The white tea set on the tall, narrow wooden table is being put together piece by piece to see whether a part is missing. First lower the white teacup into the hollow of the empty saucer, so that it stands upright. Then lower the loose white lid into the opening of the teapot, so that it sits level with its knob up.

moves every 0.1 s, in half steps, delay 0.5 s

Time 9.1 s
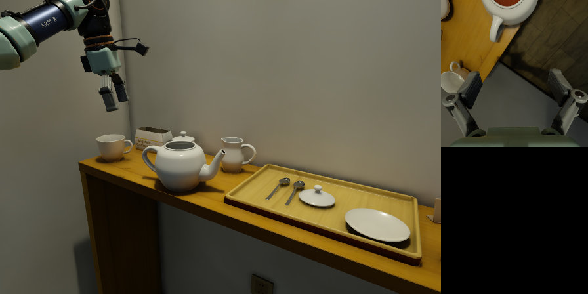C518 R439529421519598506509505400096e396500353

hold
R499500504501498499500
R493498510503496497500
R483496523504490496500
R475492537506482492500
R468490550508476489500
R461488559511472486500
R455486568511468486500
R446484576508464486500
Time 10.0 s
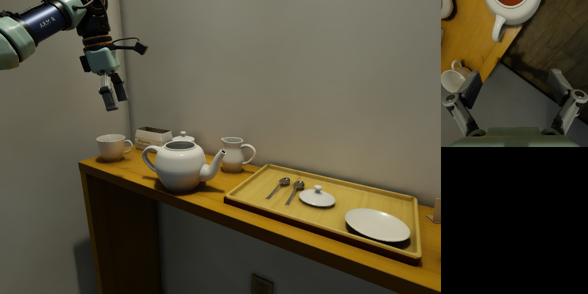C518 R438529422520598508511506401096e395500354

R445482581504464487500
R444482582501464487500
R442482584499464487500
R441482582499464487500
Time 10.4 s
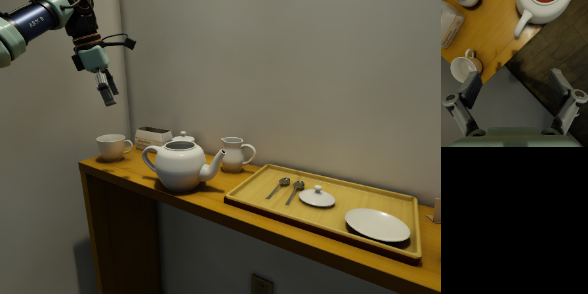C518 R432527431525595516526510404096e391500356

R445482578499466487500
R452484568500472489500
R465488552500478492500
R479492533501486496500
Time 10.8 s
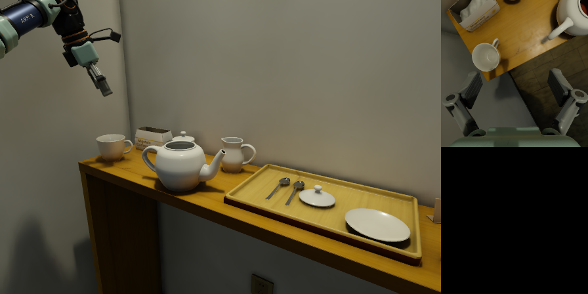C518 R418523450529592527554508416096e386496363

R489496517501492499500
hold
hold
hold
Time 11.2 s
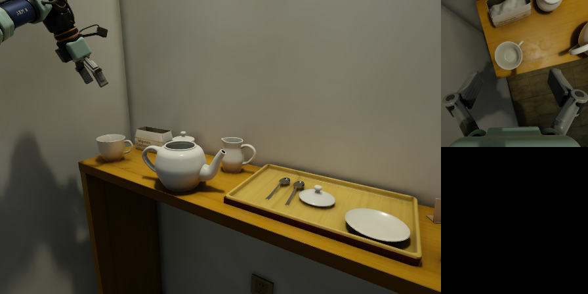C518 R408520464530590532571501429096e381488372

hold
hold
R500504500
R500514500e500514500
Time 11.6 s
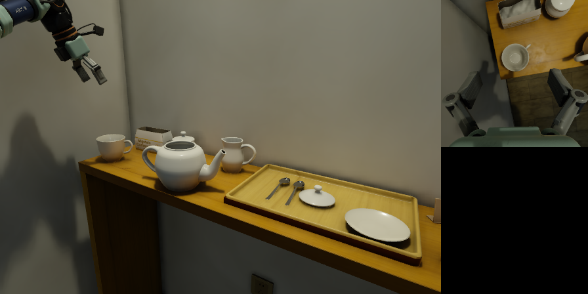C518 R405519469530589534575500434096e380485375

R500528500e500530500
R501542499e500542500
R500550500e499544499
R500550500e499544499
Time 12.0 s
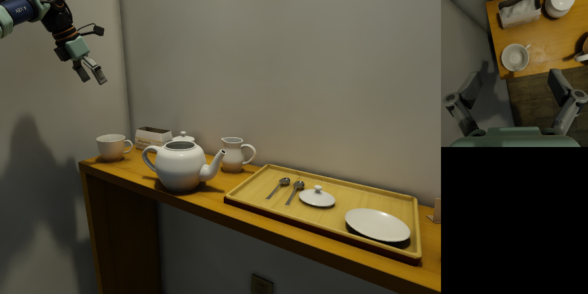C518 R405519469530589534575500434096e380485375

R500548500e499544499
R500542500e500542500
R500542500e500542500
R500542500e500542500
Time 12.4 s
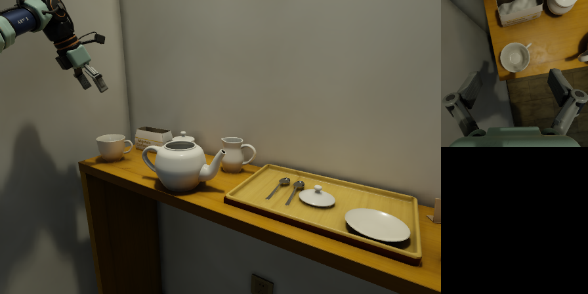C518 R405526469530589534575500434096e380491375

R500540500e500540500
R500538500e499538501
R500536500e499538501
R500536500e499538501
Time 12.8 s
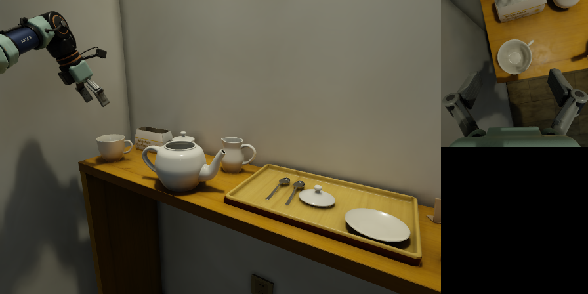C518 R405535469530589534575500434096e380500374

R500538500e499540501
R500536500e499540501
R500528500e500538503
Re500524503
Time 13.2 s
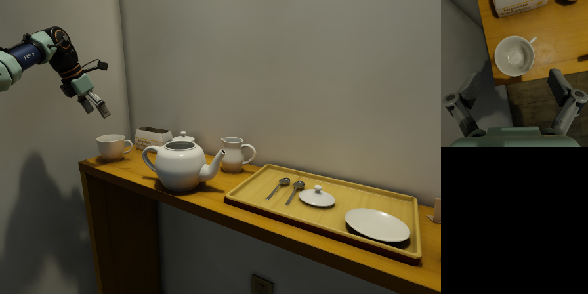C518 R405545469530589534575500434096e380509374

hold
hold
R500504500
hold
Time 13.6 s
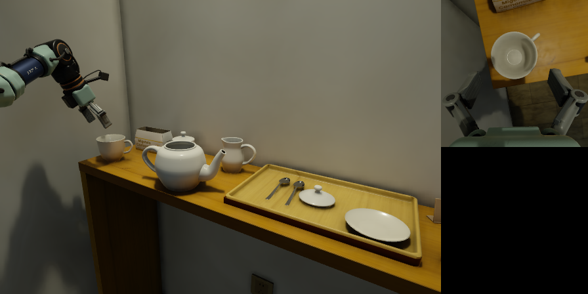C518 R405552469530589534575500434096e380517374

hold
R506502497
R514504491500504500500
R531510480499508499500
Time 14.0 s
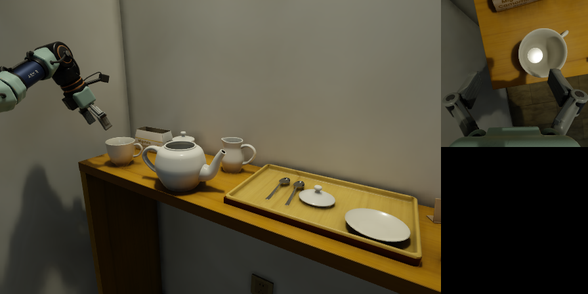C518 R405553469530589534575500434096e380520375

R548514472499510499500
R552522476500510500500
R545530486500508500500
R531538497
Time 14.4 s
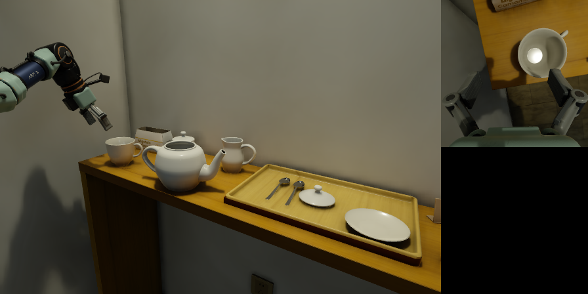C518 R406554468530589534575500434096e380520375

R521538507
R516536513
R513534513
R511534511
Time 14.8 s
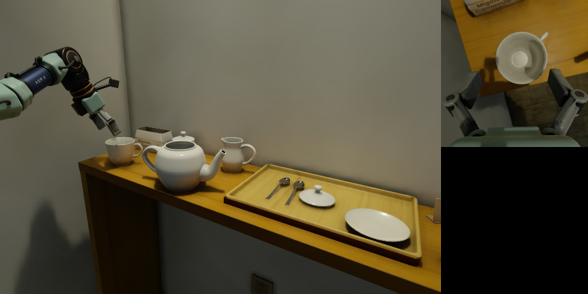C518 R415558464532589532570500429096e383523372

R513532510
R510526510
R507522507
R504514504
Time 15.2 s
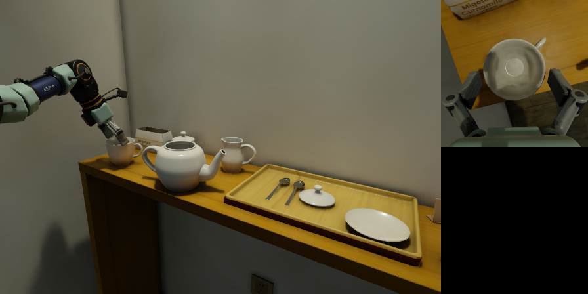C518 R420566465533589531570499428096e386522372

R503506503
hold
R500500500500500500486
hold
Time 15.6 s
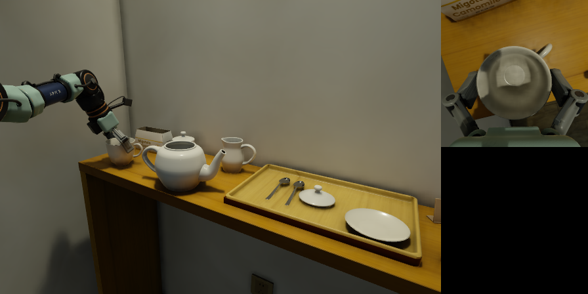C518 R422572467533589531570499428096e387519374

hold
hold
hold
hold
